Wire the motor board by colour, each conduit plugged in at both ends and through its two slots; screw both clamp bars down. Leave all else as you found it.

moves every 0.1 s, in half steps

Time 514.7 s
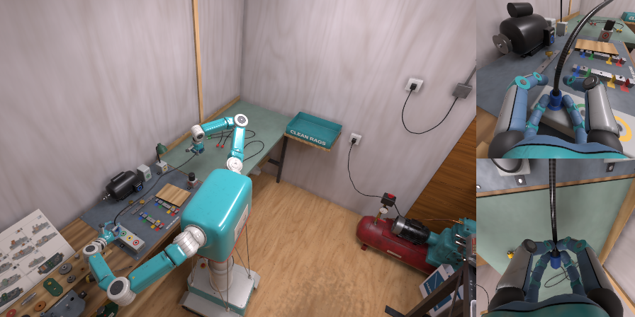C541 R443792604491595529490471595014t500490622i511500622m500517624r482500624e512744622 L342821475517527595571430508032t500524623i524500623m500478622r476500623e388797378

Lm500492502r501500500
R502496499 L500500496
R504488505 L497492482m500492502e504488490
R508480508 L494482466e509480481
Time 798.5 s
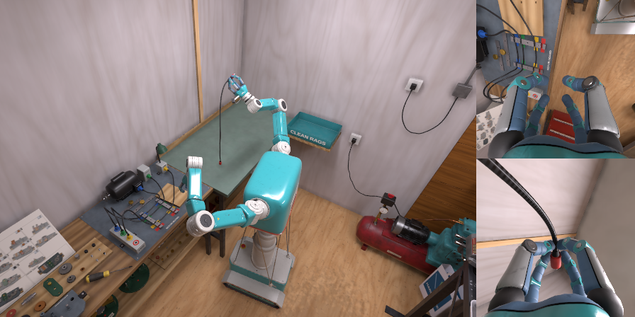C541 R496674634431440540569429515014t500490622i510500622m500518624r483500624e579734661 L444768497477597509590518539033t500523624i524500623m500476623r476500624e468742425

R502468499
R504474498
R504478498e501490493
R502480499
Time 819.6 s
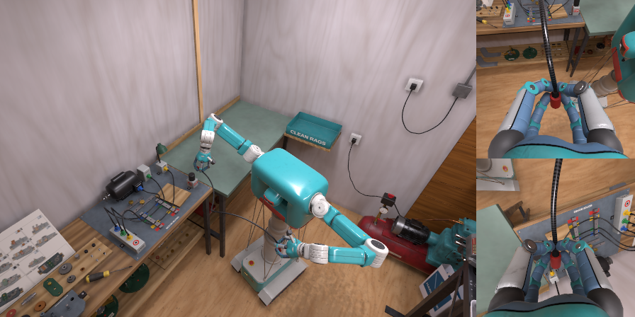C541 R456767535481597484402482510014t500490622i509500621m500518624r483500624e471738612 L554771419438559552514443581014t500509622i510500622m500482624r483500624e655762406

L497498500
R503496505
R503496505
hold
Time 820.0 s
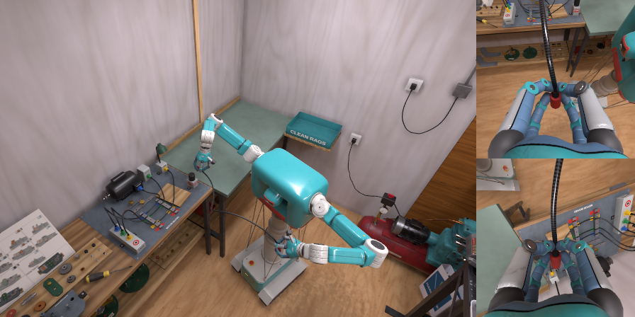C541 R457767535481597484402482510014t500490622i509500621m500518624r483500624e471738612 L554771419438559552514443581014t500509622i510500622m500482624r483500624e654762406

hold
R500496503 L500496503 B502501500
B511501500
L499498502 B525501499
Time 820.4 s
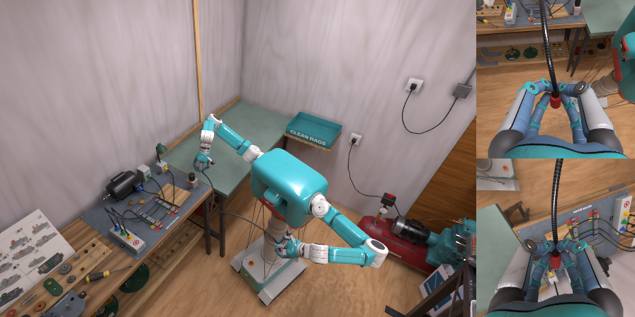C541 R456767534481597484402482509014t500490622i509500621m500518624r483500624e468738610 L554771419438559552513443581014t500509622i510500622m500482624r483500624e654762405

B538500494
B548499490
B553499491
B552498491
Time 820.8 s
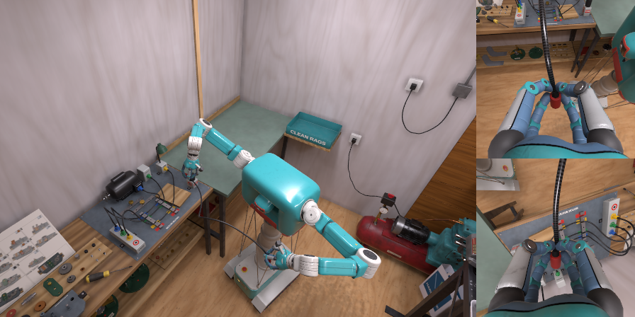C541 R440768518481597484402482508014t500490622i509500621m500518624r483500624e453738596 L539771404437559551512443581014t500509622i510500622m500482624r483500624e640762393

B547498492
B537498494
B523498495
hold
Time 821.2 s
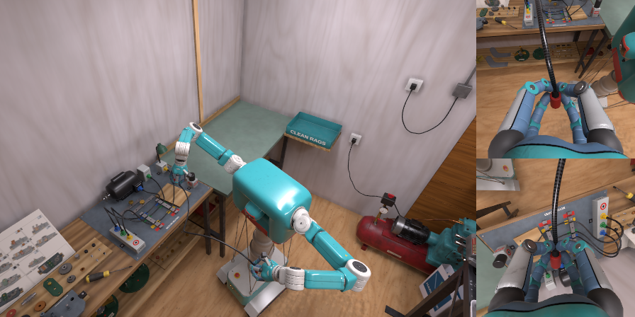C541 R427768509481597484402483509014t500490622i509500621m500518624r483500624e442738587 L525772394438559552513443581014t500509622i510500622m500482624r483500624e627762381

hold
B501497501
B502497501
B502497501
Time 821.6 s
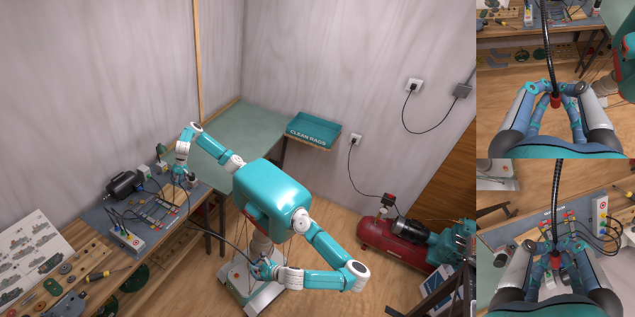C541 R427767509481597484402482509013t500490622i509500621m500518624r483500624e441738587 L525771394438559552513443581014t500509622i510500622m500482624r483500624e625762380

B503497501
B503497501
B503497501
B504497501
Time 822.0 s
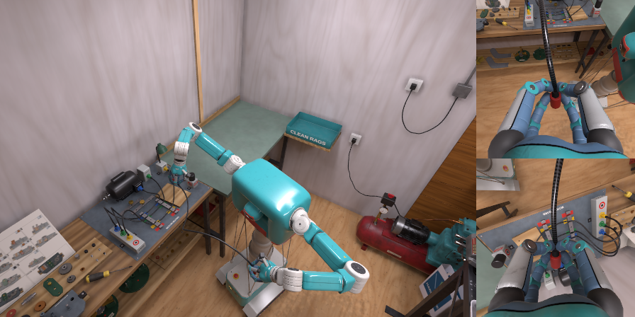C541 R426767509481597484402482509014t500490622i509500621m500518624r483500624e440738586 L524771393438559552513443581014t500509622i510500622m500482624r483500624e624762379

B506497501
B506497501
B506497502
B507497503
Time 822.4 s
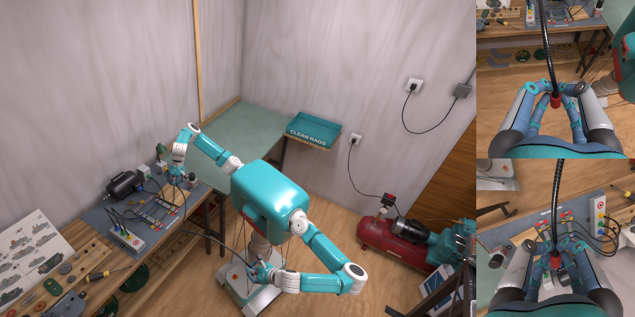C541 R424767507481597484402482510013t500490622i509500621m500518624r483500624e439738584 L522771391438559552513443581014t500509622i510500622m500482624r483500624e622762378

B507497503
B508497503
B509497503
B509497503
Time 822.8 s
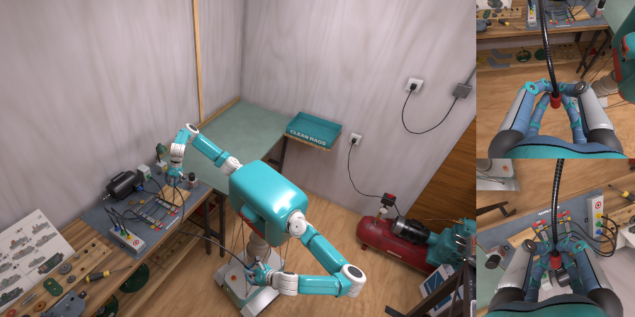C541 R422767505481597484402482510013t500490622i509500621m500518624r483500624e436738582 L519771389438559552514443581014t500509622i510500622m500482624r483500624e620762375

B509497503
B510497503
B511497503
B511497503
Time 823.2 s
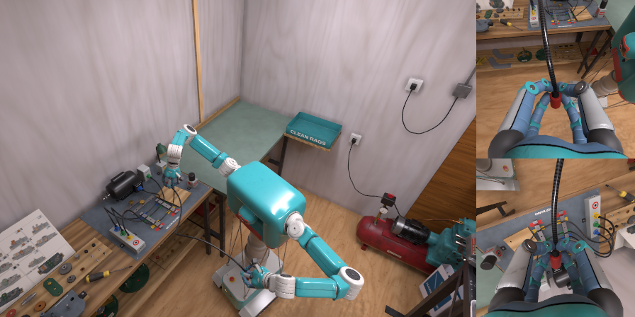C541 R419767502481597484402482510013t500490622i509500621m500518624r483500624e433738580 L516771387438559552514443581014t500509622i510500622m500482624r483500624e616762373

B511497503
B511497504
B511497504
B511497504
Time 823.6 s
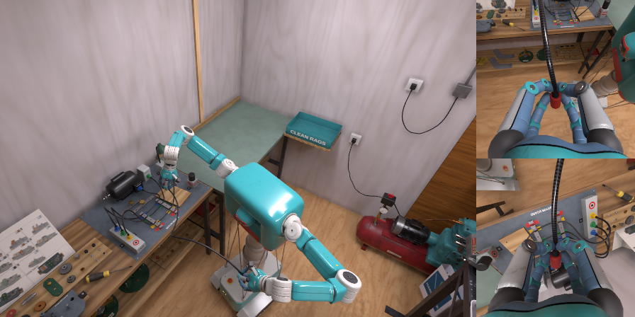C541 R415767499481597484402482510013t500490622i509500621m500518624r483500624e429738577 L513771384438559552514443581014t500509622i510500622m500482624r483500624e613762370

B511498504
B512498504
B512498504
B511498504
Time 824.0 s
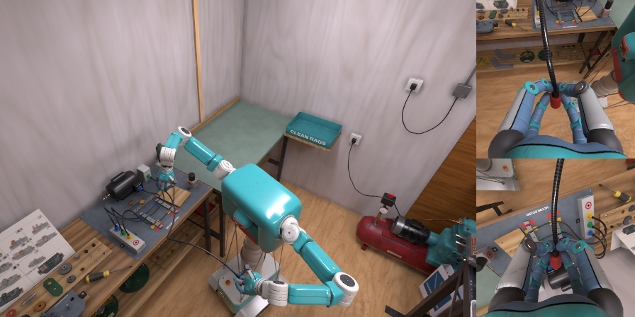C541 R412767497481597484402482510013t500490622i509500621m500518624r483500624e426738574 L509771381438559552514443581014t500509622i510500622m500482624r483500624e609762367

B511498504
B512498504
B511498504
B511498505
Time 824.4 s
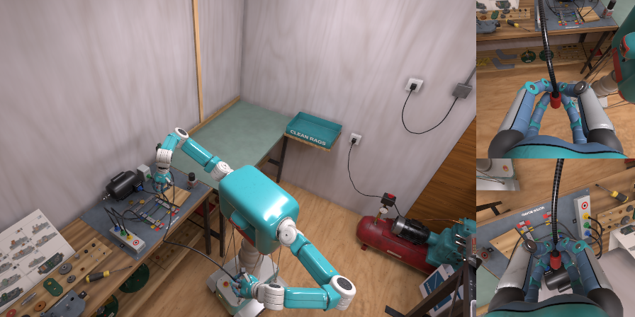C541 R408767494481597484402482510013t500490622i509500621m500518624r483500624e422738571 L506771378438559552514443581014t500509622i510500621m500482624r483500624e606762364

B511498505
B510498505
B510498505
B510498505
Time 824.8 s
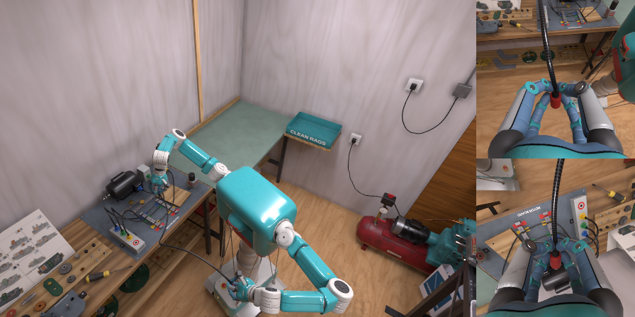C541 R405767491481597484402482510013t500490622i509500621m500518624r483500624e419738568 L502771375438559552514443581014t500509622i510500621m500482624r483500624e602762361

B510498505
B509498505
B509498505
B508498505
